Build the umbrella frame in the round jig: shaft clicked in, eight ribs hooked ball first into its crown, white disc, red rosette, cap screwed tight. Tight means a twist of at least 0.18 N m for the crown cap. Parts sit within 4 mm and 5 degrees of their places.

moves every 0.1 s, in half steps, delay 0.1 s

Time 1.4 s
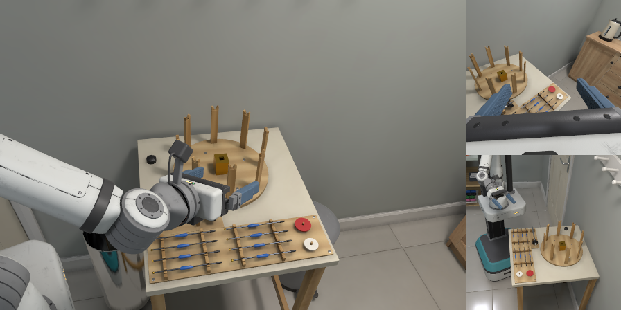C543 R504632376555539574584475451110e389569336

R500538500e500540500
R500540500e500540500
R500540500e500540500
R500540500e500540500
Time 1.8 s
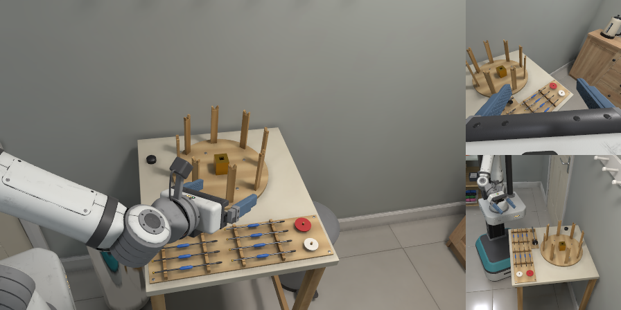C543 R504641376555539574584475451110e389578336

R500538500e498540500
R500540500e500542500
R500540500e500542500
R500540500e500542500
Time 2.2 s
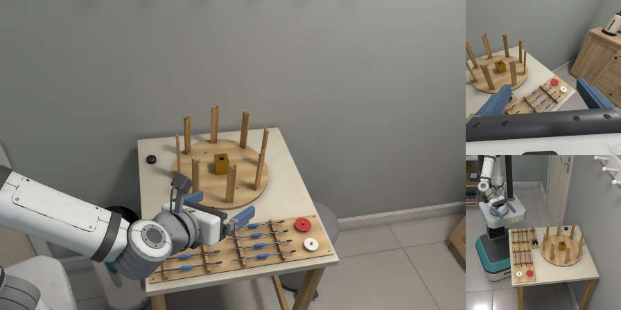C543 R504650376555539574584475451110e389587336

R500536500e498542500
R500528500e494542500
R500516500e494528500
hold
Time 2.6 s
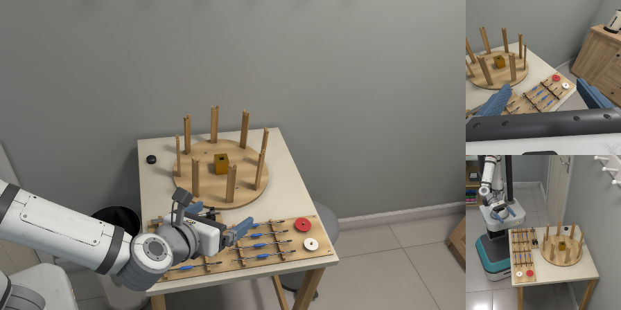C543 R504658376555539574584475451110e388596336

hold
hold
hold
R498504501496498499460
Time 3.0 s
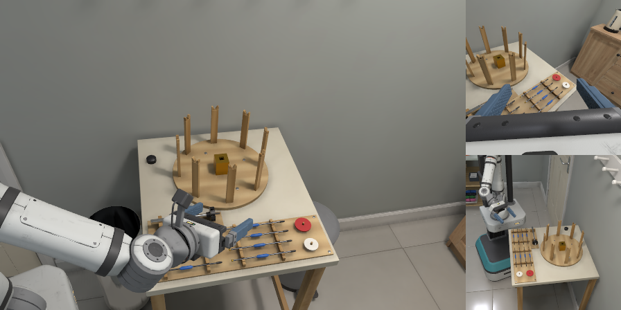C543 R504658376555539574584475451110e388597336

R497508505490494499460
R495514511482488497460
R492518515476482496460
R490522516474478497460
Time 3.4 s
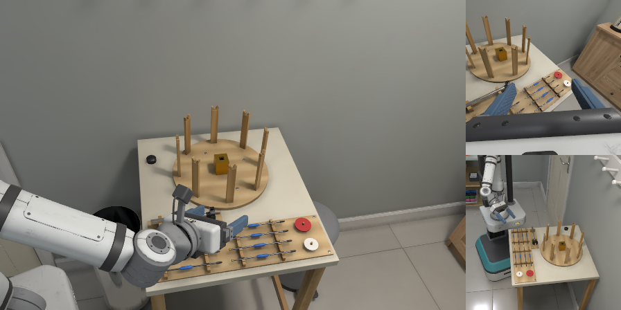C543 R504660378552544573585471457093e388597335

R490522516472478497460
R490524516472476497460
R489522518474474497460
R490524516476472498465
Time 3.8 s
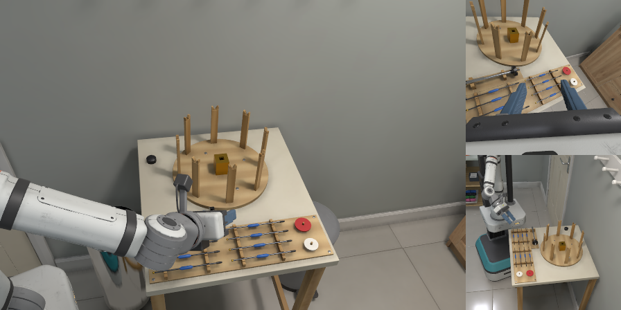C543 R501665382540560570590461482053e391597335

R490522516476472498500
R488522515478472498500
R487522517480470499500
R489522518480468499500
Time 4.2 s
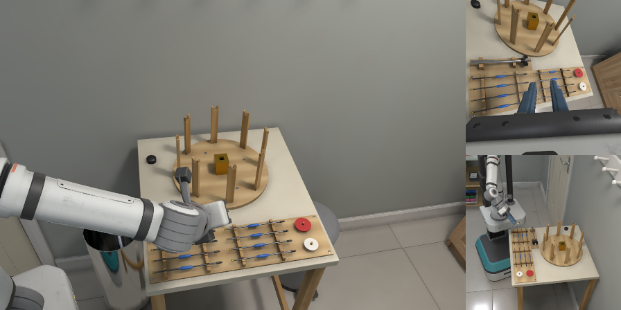C543 R499670385526571565591459508022e397596335

R487520517481468501500
R488520515483468502500
R488520515484466500500
R488520515485466500500
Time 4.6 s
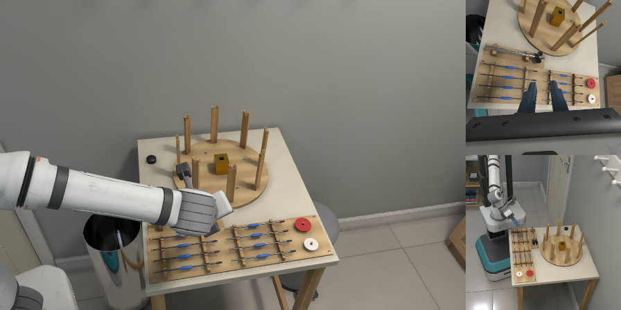C543 R496675389511580559586463535022e404596336

R488520515487466503500
R488520515488464505500
R490520516491464504500
R488520515493464504500
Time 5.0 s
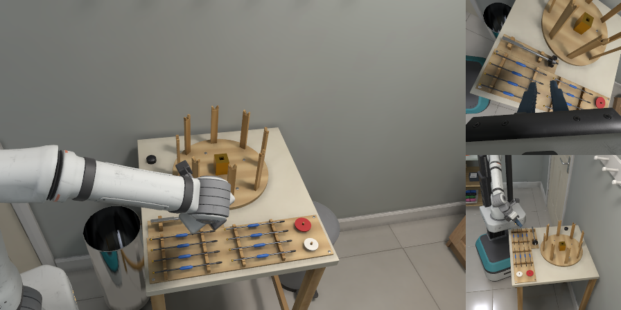C543 R494679392496585552575468557022e412597339

R486518515492464506500
R487518517494464507500
R489518518496464507500
R488518515498464508500
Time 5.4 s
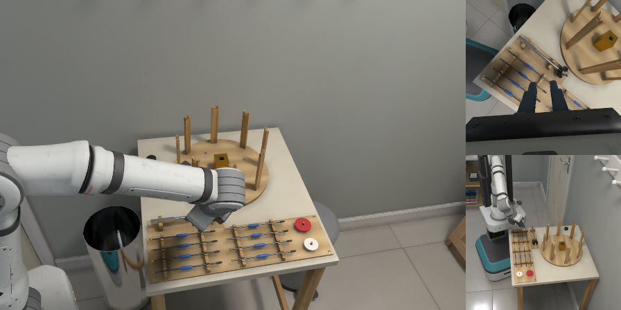C543 R491683396477587543555475579022e421599342

R488518515498466508500
R488518515500466508500
R488518515501464511500
R488516514503464511500
